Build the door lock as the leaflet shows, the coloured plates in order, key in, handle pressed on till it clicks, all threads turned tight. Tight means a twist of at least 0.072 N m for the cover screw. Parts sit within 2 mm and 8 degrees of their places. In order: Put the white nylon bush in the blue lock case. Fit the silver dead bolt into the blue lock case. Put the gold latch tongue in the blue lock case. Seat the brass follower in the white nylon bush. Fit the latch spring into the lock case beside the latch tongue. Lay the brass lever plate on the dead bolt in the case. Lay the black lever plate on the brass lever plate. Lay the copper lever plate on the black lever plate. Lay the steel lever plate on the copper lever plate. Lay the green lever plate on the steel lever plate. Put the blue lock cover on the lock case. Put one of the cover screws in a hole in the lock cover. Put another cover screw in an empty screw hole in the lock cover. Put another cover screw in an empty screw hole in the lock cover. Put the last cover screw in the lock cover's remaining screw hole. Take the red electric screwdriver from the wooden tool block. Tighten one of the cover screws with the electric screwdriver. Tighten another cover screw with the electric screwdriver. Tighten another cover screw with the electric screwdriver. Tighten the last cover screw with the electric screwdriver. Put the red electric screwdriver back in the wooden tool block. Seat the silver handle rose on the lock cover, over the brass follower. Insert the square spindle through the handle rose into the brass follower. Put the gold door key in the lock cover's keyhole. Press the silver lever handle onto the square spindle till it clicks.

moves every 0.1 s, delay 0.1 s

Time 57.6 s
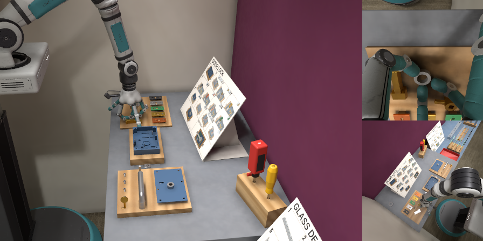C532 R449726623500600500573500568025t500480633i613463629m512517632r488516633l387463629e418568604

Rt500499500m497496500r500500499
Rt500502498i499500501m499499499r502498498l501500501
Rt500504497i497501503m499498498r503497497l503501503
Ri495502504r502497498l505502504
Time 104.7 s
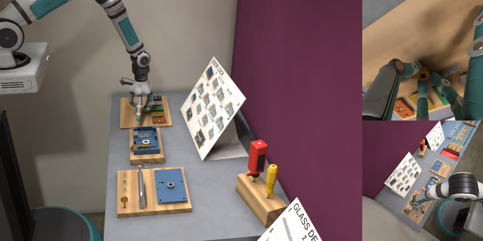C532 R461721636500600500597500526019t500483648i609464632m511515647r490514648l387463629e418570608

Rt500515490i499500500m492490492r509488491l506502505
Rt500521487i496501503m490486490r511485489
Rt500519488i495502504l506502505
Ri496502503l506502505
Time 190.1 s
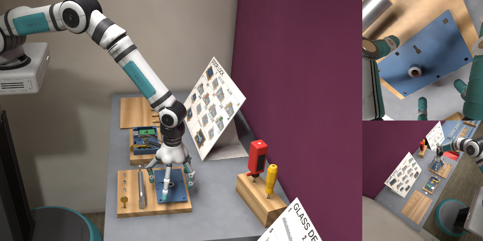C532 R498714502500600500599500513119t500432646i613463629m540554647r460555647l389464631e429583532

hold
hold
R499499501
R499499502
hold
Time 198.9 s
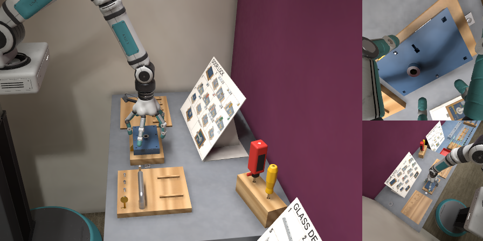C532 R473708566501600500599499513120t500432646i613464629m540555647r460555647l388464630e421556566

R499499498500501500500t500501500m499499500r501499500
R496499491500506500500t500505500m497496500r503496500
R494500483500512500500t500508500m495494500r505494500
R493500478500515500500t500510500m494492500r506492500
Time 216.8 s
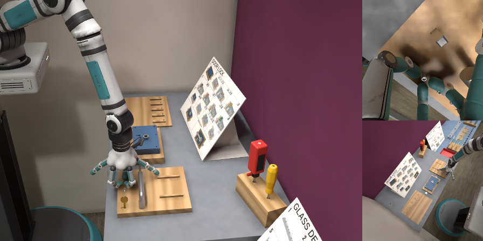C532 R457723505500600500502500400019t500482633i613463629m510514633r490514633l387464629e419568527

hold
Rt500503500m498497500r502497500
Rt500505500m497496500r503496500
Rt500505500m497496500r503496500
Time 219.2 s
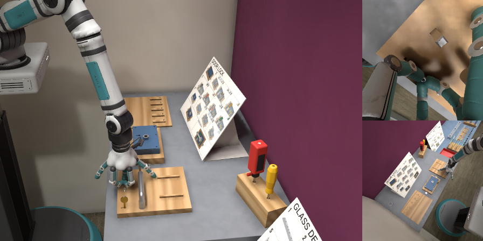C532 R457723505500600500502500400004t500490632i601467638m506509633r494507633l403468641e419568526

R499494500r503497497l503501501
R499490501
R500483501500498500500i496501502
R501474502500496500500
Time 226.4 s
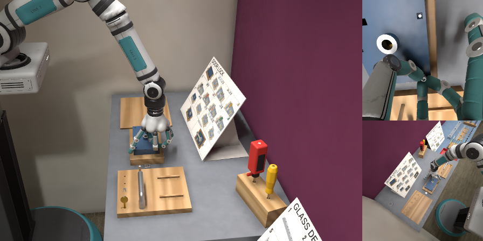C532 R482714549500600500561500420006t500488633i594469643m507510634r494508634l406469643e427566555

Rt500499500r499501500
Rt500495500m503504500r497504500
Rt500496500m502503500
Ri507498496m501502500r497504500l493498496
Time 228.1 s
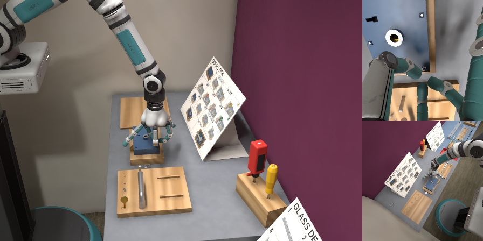C532 R481708547500600500566500425017t500484632i611464631m510513633r490513633l388463629e424561555

R489499474500465500500t500499500i501500499
R490499476500464500500
R490500478499464500500
R490500479499464500500
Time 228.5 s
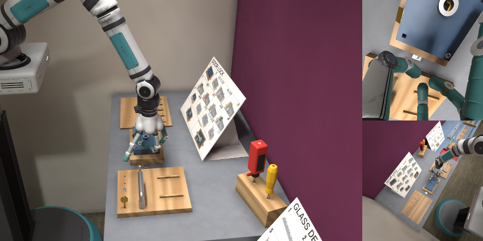C532 R477708536500600501595500468019t500482633i612464630m511514633r490514633l388463629e422560549

R491499480500465500500
R491498480500465500500
R491499481500464500500
R491499481500464500500
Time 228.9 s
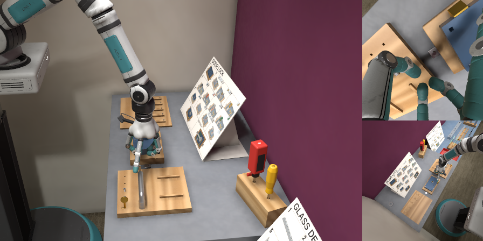C532 R473708528500600500598500520019t500482633i611464631m511514633r490514633l388463629e420559544

R491500481499464500500
R491500480499464500500
R491501481500465500500
R492501481500465500500
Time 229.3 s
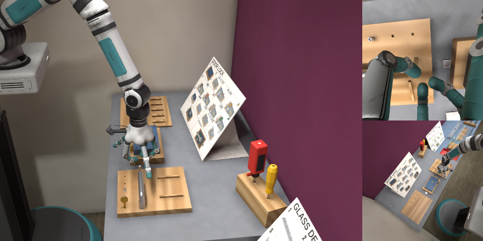C532 R469708519500600500574500567019t500482633i611464631m511514633r490514633l388463629e419559539

R492502481500464500500
R491502481500464500500
R490503480500464500500
R490505479499464500500
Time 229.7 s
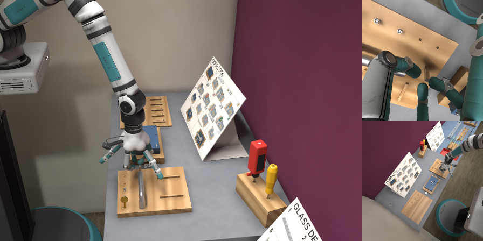C532 R466710511500600500531500595019t500482633i611464631m511514633r490514633l388463629e417560534

R490507479499464500500
R490509479500465500500
R491511478500466499500
R492514480500471499500
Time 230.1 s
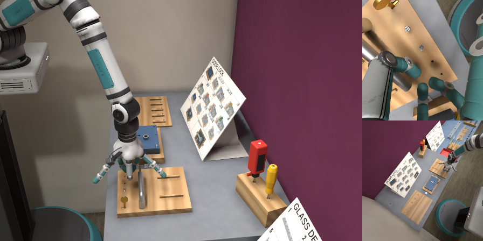C532 R462713502500600500479500598019t500482633i611464631m511514633r490514633l388463629e416563528

R492515486500478500500
R495509492499488500500
R498503498
hold
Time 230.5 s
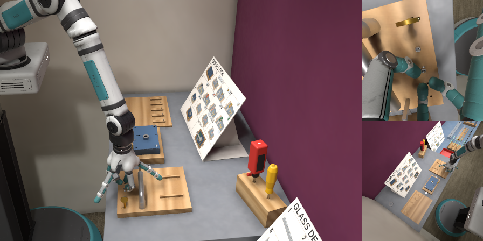C532 R459718496500600500448500585019t500482633i611464631m511514633r490514633l388463629e416567523

R499499501500500500500
hold
hold
R499505500
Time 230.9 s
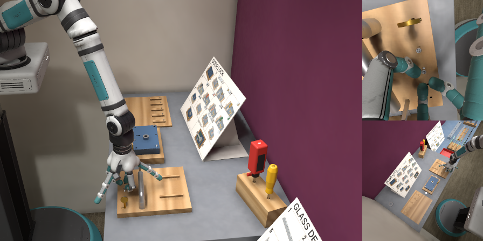C532 R459719496500600500448500585019t500482633i611464631m511514633r490514633l388463629e416567523

R499511499
R499512499
R499508499
hold
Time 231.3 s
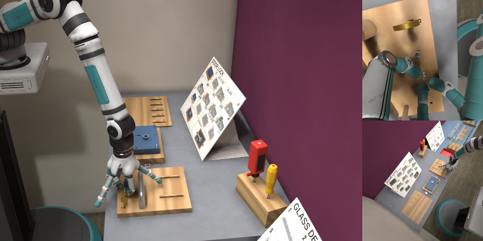C532 R459722495500600500448500585019t500482633i611464631m511514633r490514633l388463629e418570522

hold
R499499501
hold
hold
hold
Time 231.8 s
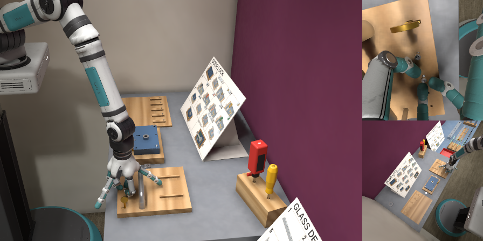C532 R459724495500600500448500585019t500482633i611464631m511514633r490514633l388463629e418571522

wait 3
R500499501t500504500m498497500r502497500
Rt500505500m497496500r503495500
Rt500505500m497496500
R499498501t500505500m497496500r503495500
Rt500505500m497496500r503495500
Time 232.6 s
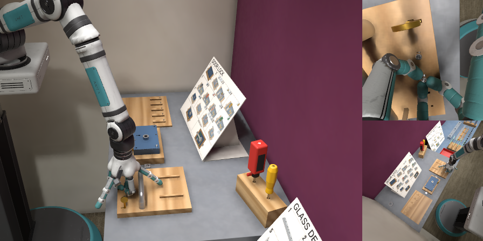C532 R459724496500600500448500585009t500487633i611464631m508511633r493510633l388463629e418571522

Rt500503500m498498500r504495500
Rt500501499r504496500
Rt500503497i500500499m497497497r502498497l501501501
Rt500504496i498501502m497496496l504501504
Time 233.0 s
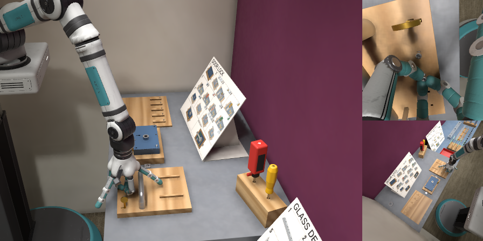C532 R459723496500600500448500585005t500489634i611464631m507510634r495507635l388463629e418571522

Rt500504497i496501503l505502504
Rt500503498i497501502m498497497l506502505
Rl506502505
Ri495501503l505501504
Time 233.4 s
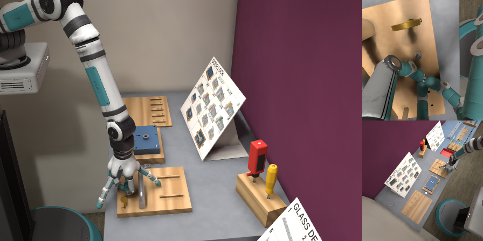C532 R459723496500600500448500585004t500490633i606466635m507509633r495507633l393465634e418571522

R499497500i494502504r501499499l505502504
R499495500l505502503
R499492501
R499488501
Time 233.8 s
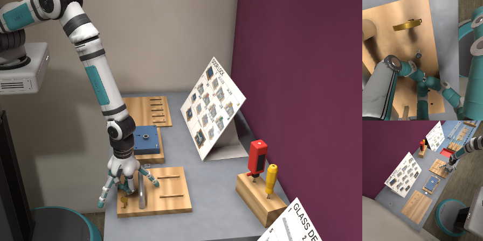C532 R459722496500600500448500585005t500490633i601467638m507509633r495507633l399468639e418570522

R499479502
R499471505
R500469518
R501473533
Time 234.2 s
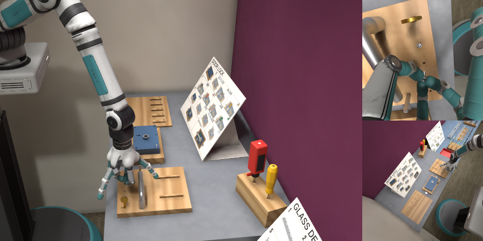C532 R459713497500600500448501585005t500490633i600467639m507509633r495507633l401468639e415564525

R502483544i499500501m499496498
R503493548
R502498550i498501501m499496497l501500501
R502499550i498501501m498496497
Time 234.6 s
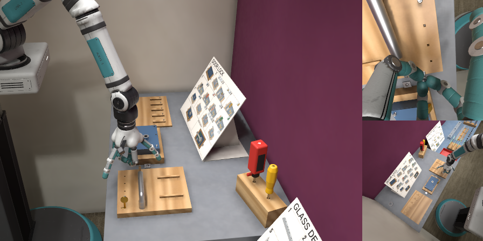C532 R461707516500600499448501585005t500490633i600467639m508509634r495507633l400468639e415556535

R502499549l502500501
R502499548t500504498i499500501
R502501543i499500501l502501501
R501503537t500504497i498500501r501498498l502501501
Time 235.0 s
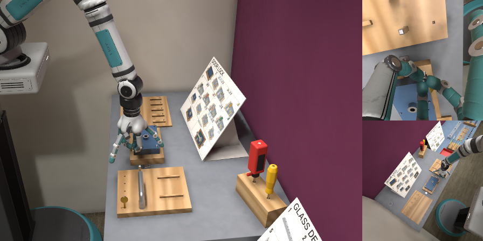C532 R463707536500600499448501585004t500490633i598468640m508509633r495507633l403468640e417554547

R501507527i497501502m497496496l502501502
R500510517l502501502
R500508508i498501501m497495496r501499499l502501502
Ri498501501l502501501
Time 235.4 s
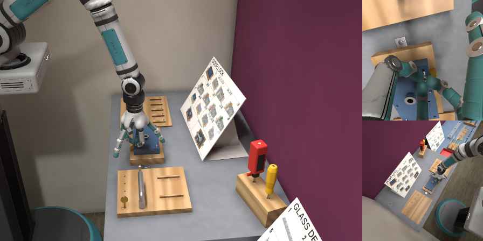C532 R464711547500600499448500585004t500490633i595469642m507509633r495506632l404469642e420555554

hold
Rt500502498i501500500m498496497r500500501l500500499
Ri503499498l497499498
Rt500503498i504499498l496498498
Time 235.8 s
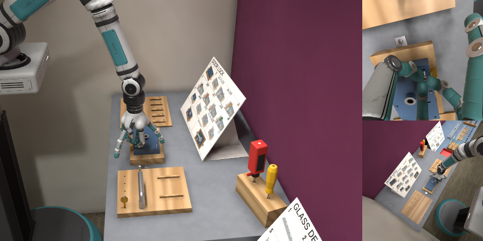C532 R464711547500600500448500585004t500490633i595469642m507509633r495507633l406470642e420556554

R499499499i503499498r500499499l496498498
hold
hold
hold
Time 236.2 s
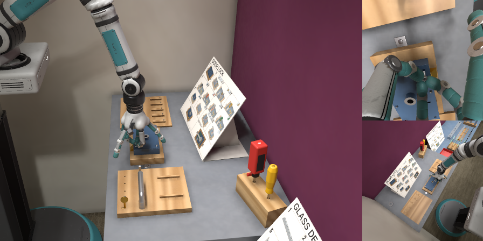C532 R464711547500600500448500585004t500490633i598468640m507509633r494506633l402468640e420556554

R499500500501500502500
R500501501501500503500
R500502500501500502500
R499502500
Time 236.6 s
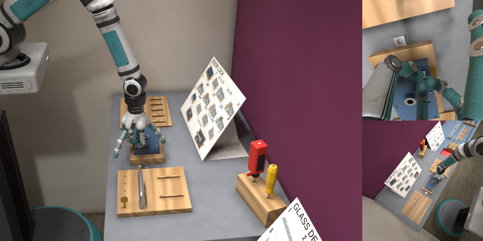C532 R464711547497600501448498585004t500490633i598468640m507509633r494506633l402468640e421557554

R499502500
R499502500
hold
hold
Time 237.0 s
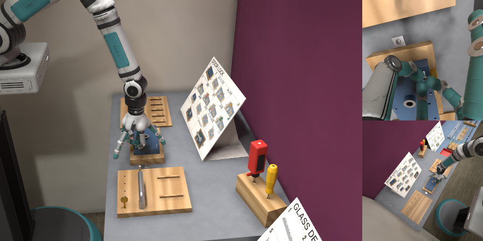C532 R464712547497600501448498585004t500490633i598468640m507509633r494506633l402468640e422558554

hold
R499500499
R499501499m498495497r501501500
R500501500
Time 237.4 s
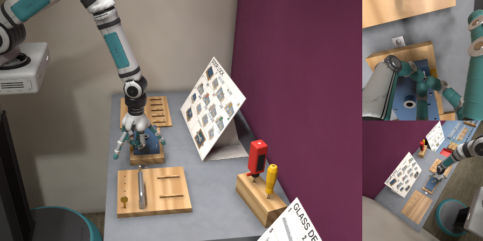C532 R464713547497600501448498585004t500490633i598468640m507509633r494506633l402468640e422558554

R500501500
hold
hold
hold
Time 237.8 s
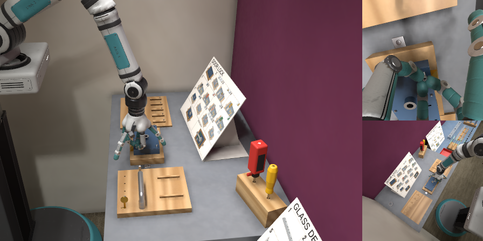C532 R464713547497600501448498585004t500490633i598468640m507509633r495507633l402468640e422559553

R499501499
R499502499
R499502500i499500500l501501500
R499501500i499500501r500499500l501501501
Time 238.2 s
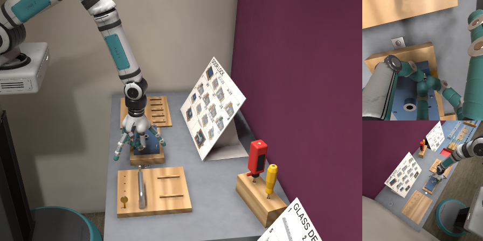C532 R464714547497600501448498585004t500490633i598468640m507509633r495507633l402468640e423559553

Rt500504497i499500501
Rr502498498l501500501
Ri498501501r501498498l502500501
hold
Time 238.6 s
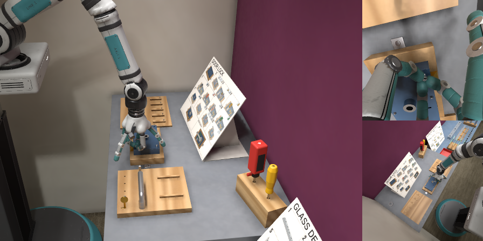C532 R464714547497600501448498585004t500490633i597468641m507509633r495506633l403469641e423559553

Rt500503498m498496497r500499499
Rt500501499i501500500m499499499r501500500l499500500
Rt500499500i502499499m500501500r500501500
hold
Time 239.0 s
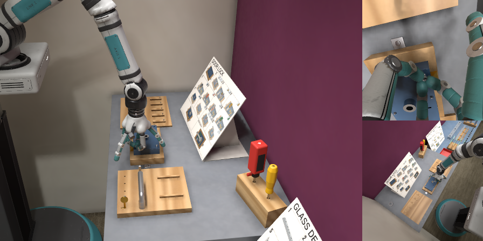C532 R464714547497600501448498585004t500490633i597469642m507510633r495506632l403468642e423559553

Rt500499500m501500500r499501500
Rm501501499r499502500
Rt500497499m502502499r498503500
Rt500495499i505498497m503504499r496506500l495498496
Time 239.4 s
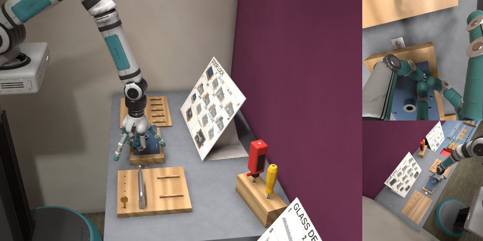C532 R464714547497600501448498585008t500488633i597468641m508511633r494508632l403468642e423559553

Rt500496500i510497493m502503500l491497494
Ri511496492m500501500l488496491
R499498500i509497492l490497492
R499492500i506498494m499499500l493498494
